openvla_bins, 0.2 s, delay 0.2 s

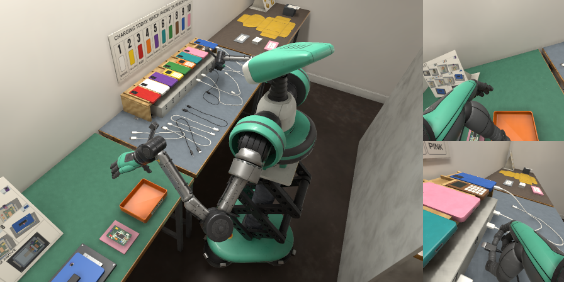R 3 -477 1811, -44 48 76, 45 -62 65, 4, tips 18 33 106, 19 59 109, 6 45 63, -10 42 56, -22 42 51. L -294 108 1003, -6 56 83, 100 6 3, 96, tips 15 12 123, 21 -106 124, 4 -106 125, -13 -107 122, -28 -104 102. Base. Camera 1014, 6 -70 -72

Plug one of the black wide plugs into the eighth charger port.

127 129 131 128 128 128 0 128 128 128 128 128 128 128 128 128 128 128 128 128 128 128 128 128 128 128 128 128 255 128 128 128 128 128 128 128 128 128 128 128 128 128 128 128 128 128 128
